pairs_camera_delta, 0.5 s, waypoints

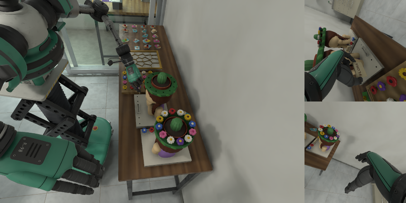R -171 136 333, -10 63 77, 99 11 4, 96, tips 15 -12 123, 21 106 124, 4 106 125, -13 107 122, -28 104 102. L -81 -92 958, 40 50 77, -12 -80 58, 36, tips 15 -12 124, 15 -81 125, 6 -45 63, -10 -42 57, -22 -41 51. Base. Camera 814, 10 -63 -77

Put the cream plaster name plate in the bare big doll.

R: position x=+0 y=+0 z=+0 | L: position x=-7 y=+96 z=-29 rotation rx=+1.7 ry=-0.5 rz=+0.5 grip=-15 thumb thumb_x=+1 thumb_y=-16 thumb_z=-2 index index_x=+1 index_y=+16 index_z=-2 middle middle_x=+0 middle_y=+0 middle_z=+0 ring ring_x=+0 ring_y=+0 ring_z=+0 little little_x=+0 little_y=+0 little_z=+0 | base forward=+0 left=+0 turn_left=+0.0
